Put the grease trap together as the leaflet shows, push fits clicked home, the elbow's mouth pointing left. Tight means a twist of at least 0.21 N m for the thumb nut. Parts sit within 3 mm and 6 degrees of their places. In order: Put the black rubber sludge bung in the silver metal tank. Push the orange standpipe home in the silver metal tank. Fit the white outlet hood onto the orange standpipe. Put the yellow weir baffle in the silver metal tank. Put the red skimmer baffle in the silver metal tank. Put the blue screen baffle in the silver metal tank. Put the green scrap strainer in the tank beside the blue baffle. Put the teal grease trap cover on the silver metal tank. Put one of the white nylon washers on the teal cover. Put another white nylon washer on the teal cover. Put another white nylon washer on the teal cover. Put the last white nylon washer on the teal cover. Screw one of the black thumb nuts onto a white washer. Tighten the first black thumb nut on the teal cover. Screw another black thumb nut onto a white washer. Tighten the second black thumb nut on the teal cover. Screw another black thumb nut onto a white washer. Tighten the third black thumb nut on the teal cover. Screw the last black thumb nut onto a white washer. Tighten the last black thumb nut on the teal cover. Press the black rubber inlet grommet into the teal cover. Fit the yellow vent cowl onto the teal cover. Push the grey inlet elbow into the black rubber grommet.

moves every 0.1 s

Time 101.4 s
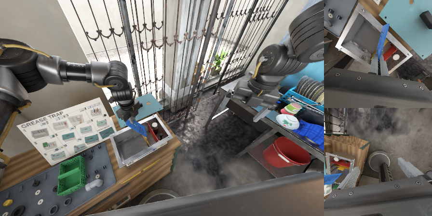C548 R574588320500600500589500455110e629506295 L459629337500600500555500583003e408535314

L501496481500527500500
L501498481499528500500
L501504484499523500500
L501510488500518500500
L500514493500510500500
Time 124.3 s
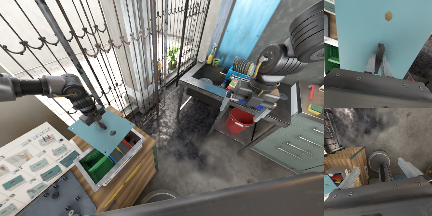C548 R574588320500600500589500455110e629506295 L408644340500600500553500585015e378541299

L512498481500530500500e493502495
L512498482499530500500
L512498482499530500500
L512498482500531500500
L513498481500531499500
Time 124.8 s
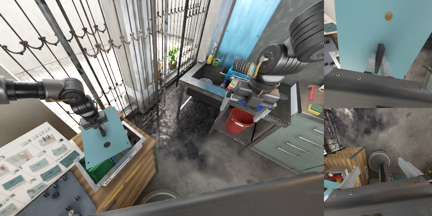C548 R574588320500600500589500455110e629506295 L414643332500600500588500547015e376540298

L513498481500531500500
L512498481500530500500
L512498482500530500500e500503500
L512498482499530500500
L512499482499531500500
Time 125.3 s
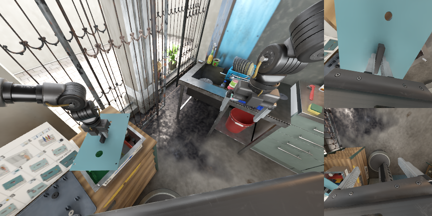C548 R574588320500600500589500455110e629506295 L420643323500600500600500497015e376540298

L513499482500531500500
L513498481500531499500
L513498481500530500500
L511499483500528500500
L509508486500523500500
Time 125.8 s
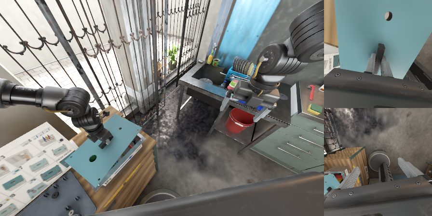C548 R574588320500600500589500455110e629506295 L426643315500600500586500449015e378539299

L507515490500517500500
L504519494499509500500e506514506
L501516497e504511504
Le500504501
L500503499
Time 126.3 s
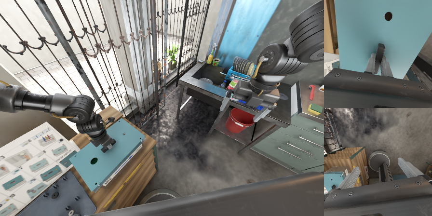C548 R574588320500600500589500455110e629506295 L427650312500600499579500439015e379545301

hold
hold
L500498500501501500500
hold
hold
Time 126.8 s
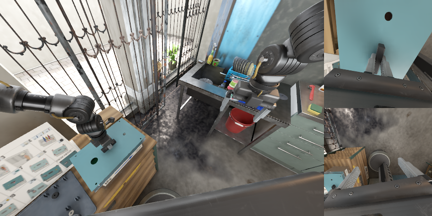C548 R574588320500600500589500455110e629506295 L427650313500600500579500439015e379545301

hold
L500500500
L501502500
L501504499e498512499
L500505499e496513498
L500506499e496513498
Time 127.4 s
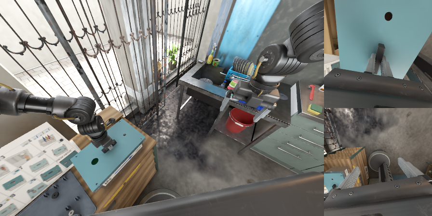C548 R574588320500600500589500455110e629506295 L427652312500600500579500438015e378548301

L499505500
L500506500
L500505500
L501505499
L501505499
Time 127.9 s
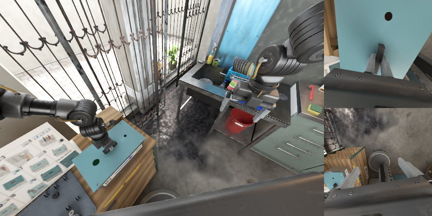C548 R574588320500600500589500455110e629506295 L427656312500600500579500439015e378552301

L500505500
L500505500
L500503500
hold
L500500500
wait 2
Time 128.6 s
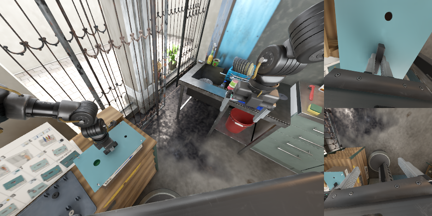C548 R574588320500600500589500455110e629506295 L427658313500600500579500439015e378554301

L500501500500499500512
hold
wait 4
L500499499
hold
hold
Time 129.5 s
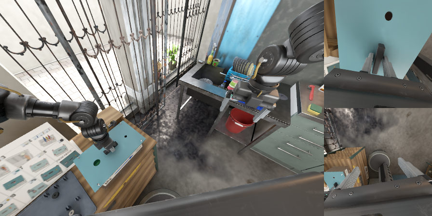C548 R574588320500600500589500455110e629506295 L427658312500600500579500439027e379554301

hold
L500491500
L498481499
L493470495
L485467488
L472478478
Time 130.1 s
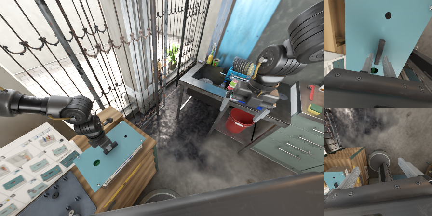C548 R574588320500600500589500455110e629506295 L425648310500600500579500439027e375547298

L462494470e464494466
L456505465e460505459
L458507466e459512454
L463506470e464515455
L470505476
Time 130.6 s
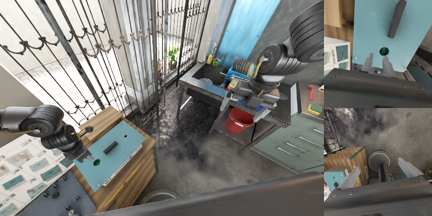C548 R574588320500600500589500455110e630506295 L407648296500600500579500439027e357548278

L479503483
L486502488
L493501494
hold
hold
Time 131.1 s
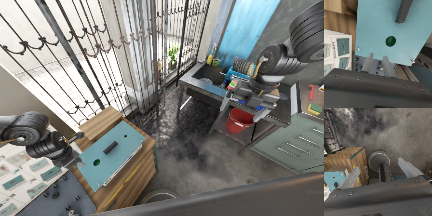C548 R574588320500600500589500455110e629506295 L400648290500600500579500439027e351550269

hold
B498500505
B494500519
B488500538
R498499498 B484499552
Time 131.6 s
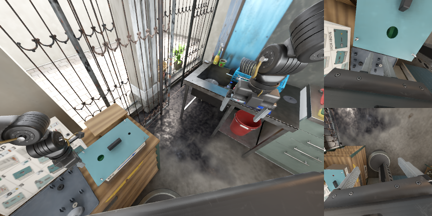C548 R574588320500600500589500455110e630506292 L400648290500600499579500439027e352550273

L498500497 B481499559
R497498498 L498500497 B483499554
B486499542
B493500522
R504502503
